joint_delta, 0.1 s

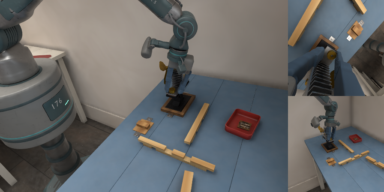R joints -10 56 78 2 60 -86, 621 112 920, -24 -1 -97, -97 -7 24, 34. Torso joints 278. Base. Camera 733 -509 1340, -28 77 -58, 96 25 -12

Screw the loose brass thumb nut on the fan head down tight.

R498504496492502491475 B500500500
